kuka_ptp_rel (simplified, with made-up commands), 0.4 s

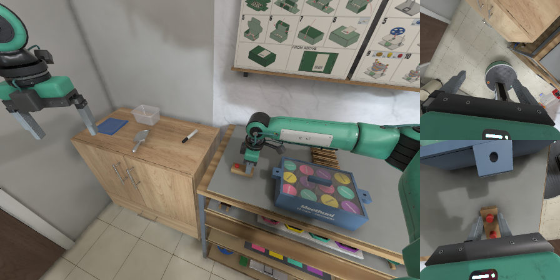R joints 86 48 -95 106 -95 83 -4, 567 -232 49, 1 0 -100, -88 47 -1, 34. L joints 129 55 -106 109 116 -99 53, 501 284 333, 0 0 -100, 0 -100 0, 110. Torso joints 617. Base. Camera 140 -12 569, 76 -10 -64, -14 -99 0

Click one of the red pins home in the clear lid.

R: PTP_REL {A1 -0.03, A2 0.04, A3 -0.01, A4 -0.08, A5 0.04, A6 0.02, A7 -0.14}
R: GRIP(4.2)
